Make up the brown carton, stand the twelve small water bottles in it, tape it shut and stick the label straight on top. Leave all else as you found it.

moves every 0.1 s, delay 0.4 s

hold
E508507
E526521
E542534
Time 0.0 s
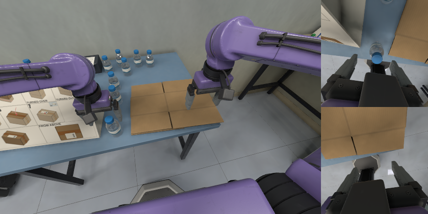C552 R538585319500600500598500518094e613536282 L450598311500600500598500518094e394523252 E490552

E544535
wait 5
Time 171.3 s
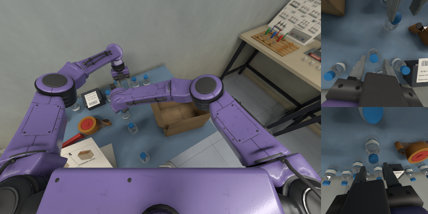C560 R443656338471590532425500434050e536576306 L445653374507597477404500472049e421576309 E500560

hold
R500501499500500500500
hold
hold
R500500500
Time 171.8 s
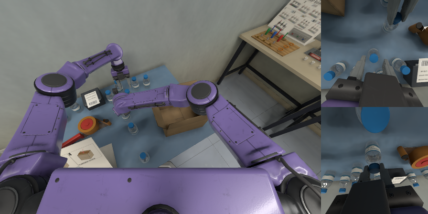C560 R443663338471590532425500433030e535581305 L445653373507597477404500472049e421576309 E500560

R501493500
R501483500
R506463501500501500500
R512445502500502500500e521466510
R524431504500504500500e531457512
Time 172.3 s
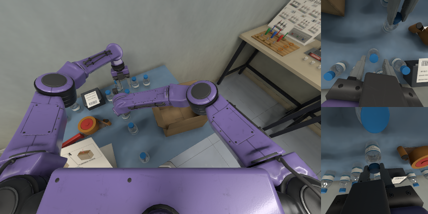C560 R443663338471590533425500434030e535581305 L445653373507597477404500472049e421576308 E500560

R535425506500506500500e542451511
R543422507500507500500e545450509
R547422508500508500500e549449504
R548421508500509500500e547452500
R548423508500509500500e547453495
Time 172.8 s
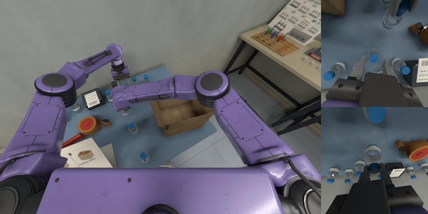C560 R447649339472590533424500435030e540573307 L446654373507597476404500472049e421576308 E500560

R551428508500509499500e548458492
R555434508500509499500e550463489
R562445510500509499500
R569457511500509500500
R576471513500509500500e565487482
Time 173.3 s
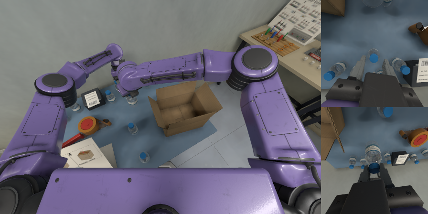C560 R464621342475590536418499443030e557555309 L445653373507597476404500472049e421576308 E500560

R582483513500509500500e568496479
R587492514500509500500e570505476
R590496515500509499500
R591499515500509499500
R591499515500509499500e563514464
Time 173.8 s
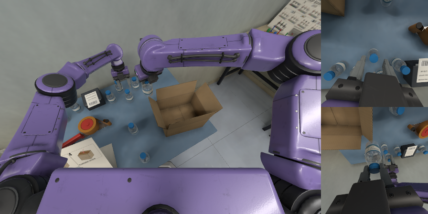C560 R487603346479590538412500453030e577544305 L446654373507597477404500472049e421576308 E500560

R591500514500509500500
R590501514500509500500
R584508513499508500500
R574518511499507500500
R554538508499505499500e527526477
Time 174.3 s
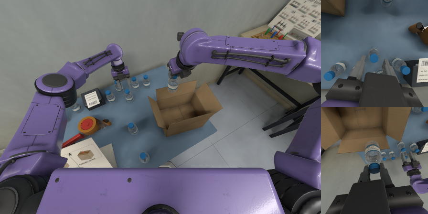C560 R519602351483590541407500463030e602546295 L445653373507597477404500472049e421576308 E500560

R535557505500503499500
R517573502
R507578501
R502562499
hold
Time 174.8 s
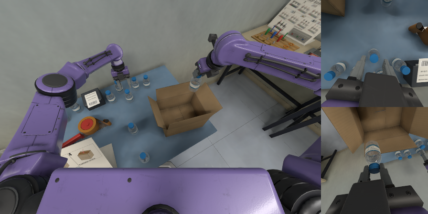C560 R547608356487590541404499471030e619554282 L445653373507597477404500472049e420576309 E500560

hold
R500505499
hold
hold
R500518500e500510502
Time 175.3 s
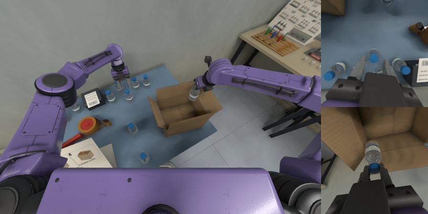C560 R550631356488590542404500472030e620562282 L445654373507597477404500472049e421576308 E500560

R500537500
R500554499
R500561499
R500563499
R500560498e490525511
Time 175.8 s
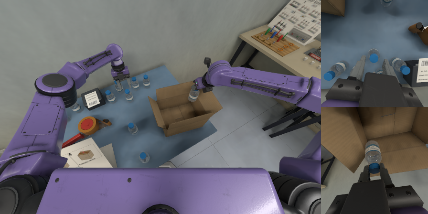C560 R550633357488590542404500472030e620563282 L445654373507597477404500472049e421576308 E500560

R499549499
R500537498
R499522499
R500512499500501500510
R500504499500500500509
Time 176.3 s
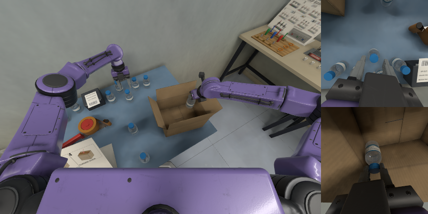C560 R550655356488590542404500472030e618571286 L445654373507597477404500472049e421576308 E500560

R500502499
R500501500500500500500
hold
hold
R500497500
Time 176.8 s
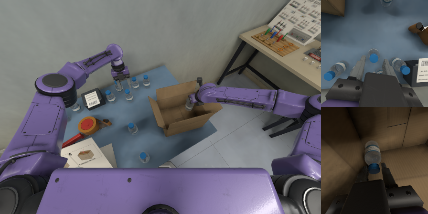C560 R550663356488590542404500472039e616575288 L445654373507597477404500472049e421576309 E500560

R500481500
R500461500
R500438500e513476486
R498424498e511473486
R489420494499500500500e507473490
R477425488498500500510
R458438480497500499500
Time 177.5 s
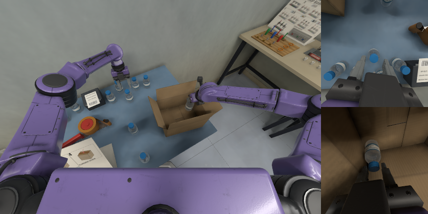C560 R550659356488590542404500472039e616573287 L445654373507597477404500472049e421576308 E500560

R441451473495500498500
R428463467495500498500
R421471463494500498500e449471538
R418480461494500498500
R417486461494500498500
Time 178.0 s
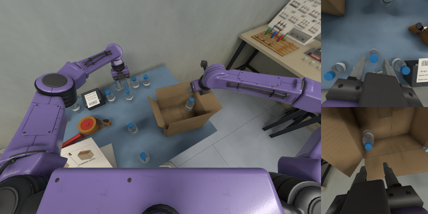C560 R545632354488590541404499473049e618563285 L445653373507597477404500472049e421576309 E500560

R417493461494500498500e428479534
R417499460494500499500e425484529
R419508461494499499500e423492525
R422518463495499499500e423499520
R427531465495499499500e424510517
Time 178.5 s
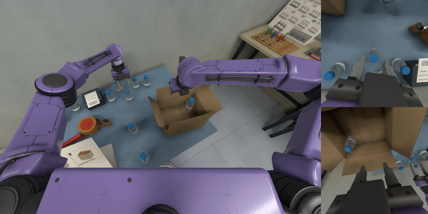C560 R517621342490593535404500473049e601552298 L445653373507597477404500472049e421576308 E500560

R431543467495500499500e426521513
R436554469494500499500e427531509
R439562471494500500500e431541505
R441567472494500500500e432544499
R445566473495500500500e437547494
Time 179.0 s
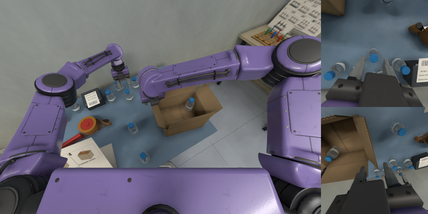C560 R488624328493596528404501473049e573548307 L446653373507597477404500472049e421576308 E500560

R459550480e454538493
R475531487e472523494
Re488510497
hold
hold
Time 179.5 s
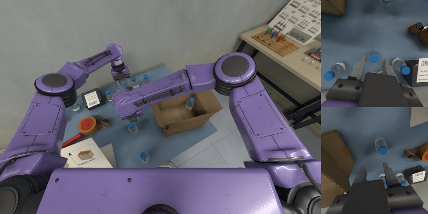C560 R465646317495598521404500473049e546561309 L446653373507597477404500472049e421576308 E500560

hold
R500511501
R500522501
R500532501e496521498
R500534501500499500500
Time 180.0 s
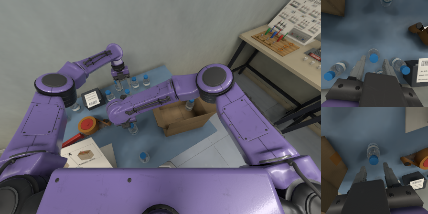C560 R459654314494598519404500473049e539567307 L445653373507597477404500472049e421576308 E500560

R500526500
R500516500500499500469
R500507500500500500500
hold
hold
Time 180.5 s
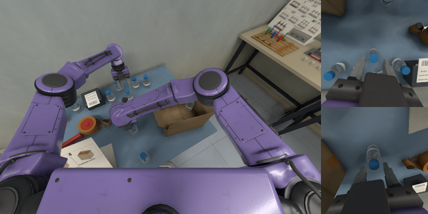C560 R459661314494598519404500473049e538571307 L446653373507597477404500472049e421576308 E500560

hold
hold
R500501499
R500493499
R501482500
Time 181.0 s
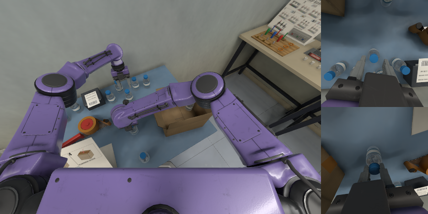C560 R459664314494598519404500472030e537574307 L445653374507597477404500472049e421576309 E500560

R505461502e512476504
R511441504e521466506
R521426505e531455506
R529418508e540452505
R535415510e546450502
R537415511e548452498
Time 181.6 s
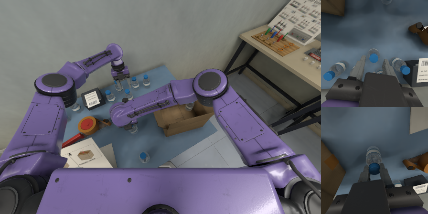C560 R459659314494598519404500472030e538571307 L446653373507597476404500472049e421576308 E500560

R539415511e548453493
R539415511e547455489
R541417511e547459486
R543420512e547464484
R548429514
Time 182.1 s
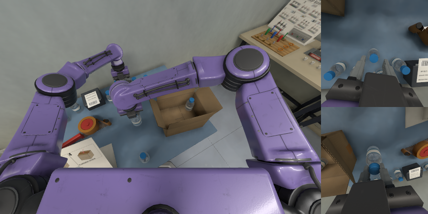C560 R471627318494598519404499472030e556551308 L445653373507597477404500472049e421576308 E500560

R555440516
R564456519
R573470522e565501480
R581484524e569511478
R585494525e570519475
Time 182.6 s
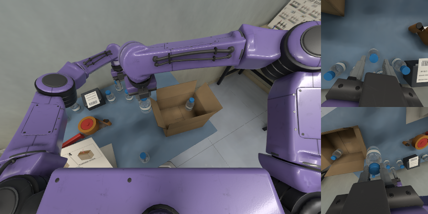C560 R485601322494598519404500472030e570540304 L446653373507597477404500472049e421576309 E500560

R588503525e568525472
R588509525e564529469
R588516525
R586523525
R580533523
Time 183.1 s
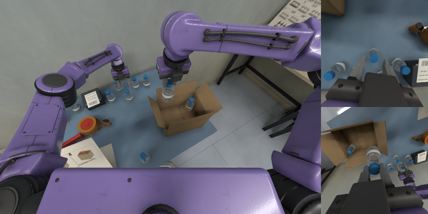C560 R512592331494598519404499472030e593540297 L445653373507597477404500472049e421576308 E500560

R571542520
R554556515e527536478
R536569509e518535486
R519581504e510536495
R508583501
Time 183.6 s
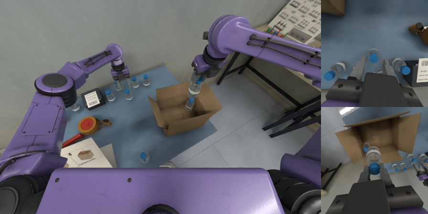C560 R543599340494598519404499472030e615551285 L445653373507597477404500472049e421576308 E500560

R503565499
hold
R500518498
hold
hold
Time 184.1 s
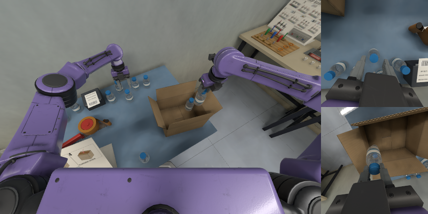C560 R554625343494598519404500473030e622564280 L445654373507597477404500472049e421577308 E500560

hold
hold
hold
R500518500 L500511500
R500536500 L500522500
R500554499 L501532501499500500500
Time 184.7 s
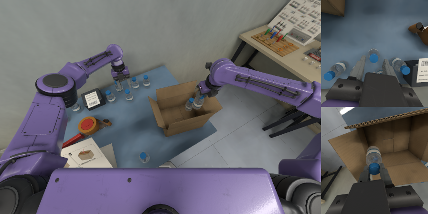C560 R554633343494598519404500472030e622567280 L445654373507597477404500472049e421577308 E500560

R500561499e494523507 L501535501
R500563499e494524507 L501527501
R500560499e493525507 L500517500500500500469
R500549498
R500536498
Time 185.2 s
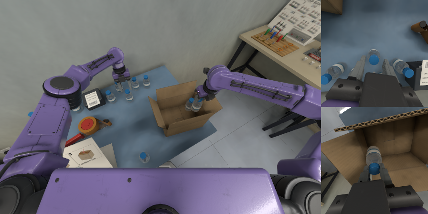C560 R554642343494598519404500472030e622570281 L446660374507597476404500472049e423580309 E500560

R500522499
R500512500500500500510 L500500500
L500494500
L501484500
L503466498
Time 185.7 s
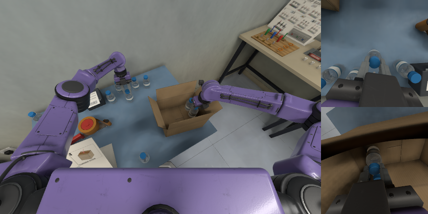C560 R554662343494598519404500472030e619578284 L446665374507597476404500472030e428584309 E500560

R500499500 L507449495e472468499
R500483500 L513436489
R500463500 L520429484
R500439500 L525425479
R499424498e510473490 L528424475
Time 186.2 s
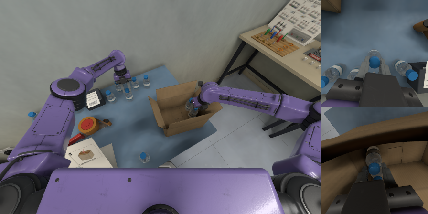C560 R554663343495598519404500472040e619578284 L446660374507597476404500472030e426582309 E500560

R492421491500498499500 L530424473
R483426483499497499509 L530425473
R467438470498494498500 L532429472e495461490
R454451458498492498500 L534435471
R442462448497491497500 L539444467
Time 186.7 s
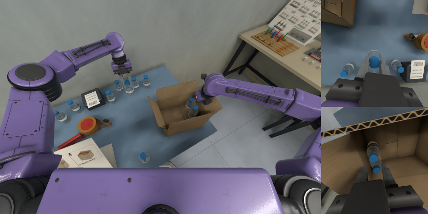C560 R554647343494598519404500472040e621573282 L454635368507597476404500472030e415566307 E500560

R437471442497489496500 L544453463
R435479438496485495500e462475535 L549464458
R434485437495479493500e452478540 L554474454
R434491436494475493500 L558484451
R433497437494473492500 L562491448
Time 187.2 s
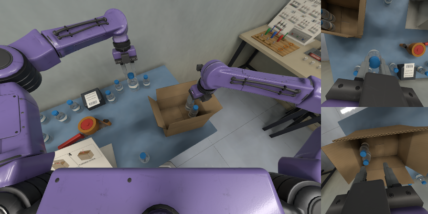C560 R541625331495598517406501465049e619564283 L466611357507597476404500472030e413551303 E500560

R435504438494472492500 L563496447e522488502
R437512439494471492500 L563498446
R442521443493469491500e418504531 L562500447
R448529448492467490500e418515525 L561503448
R454538454492464490500e423529520 L555511454
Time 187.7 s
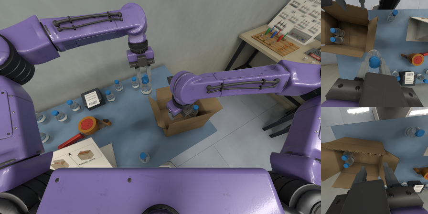C560 R514621306500599510422507438049e597553300 L489602339507597476404500472030e418541301 E500560

R458545458492463490500 L547522460
R460551461491462490500 L534540471
R461554462491462490500 L521556482
R461556463492462490500e429548493 L511569491e512534515
R463554465492464490500e434547487 L504573496
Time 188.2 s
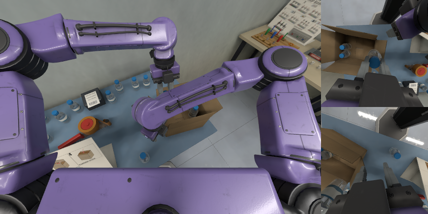C560 R497630289510599504450508414049e573555309 L508604322506597476404499472030e427538302 E500560

R472541473494472493500e451537487 L501558498
Re472523491
hold
hold
hold
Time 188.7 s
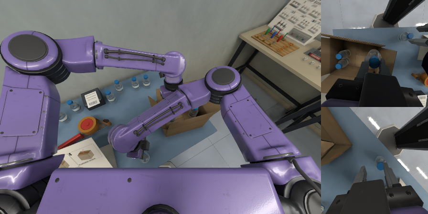C560 R483649276523597501495502400049e546571309 L516625316507597475404499472030e435545306 E500560

hold
hold
hold
R499500499
hold
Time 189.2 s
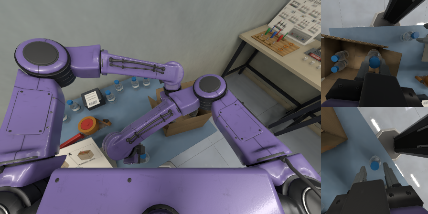C560 R480653273525597501506500400049e539576307 L515631316507597476404500472030e435550308 E500560

hold
hold
R500511500 L500519500
R500522500 L500538500
R500533501 L500555500
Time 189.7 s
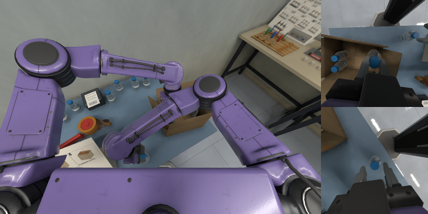C560 R480653273524597501506500400049e539576307 L515631316507597476404500472030e435550308 E500560

R500535501501500500500e496524495 L500562501
R500527501 L500563501
R499516500501500500469 L500560500
L499550499e508530503
L500537499e507524502
R500502500 L499522500e503515501
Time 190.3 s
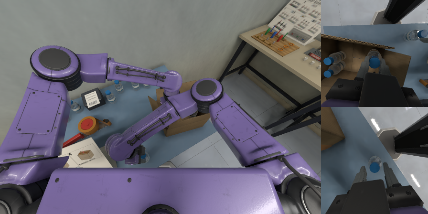C560 R480661273525597501506500400049e538581306 L516644316507597475404500472030e437557310 E500560

R500501500 L500512501501500500510e501507500
R500493500 L499505500501500500509
R501482500
R505461503500504500500
R510441507500508500500e517458510 L500497500
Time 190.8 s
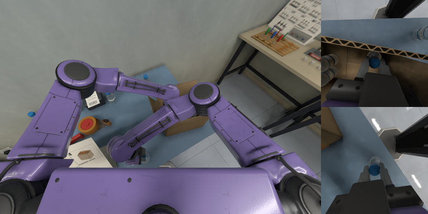C560 R479664273525597502506500400030e537584306 L515662316507597476404500472030e441568311 E500560

R520427513500515500500e530449512 L501481499e499498501
R528421518500521500500 L501462500e492476498
R535419522500525500500 L501440500e488463496
R538418524500527499500 L499426502e488455494
R539418525500528499500 L496422508500501500500
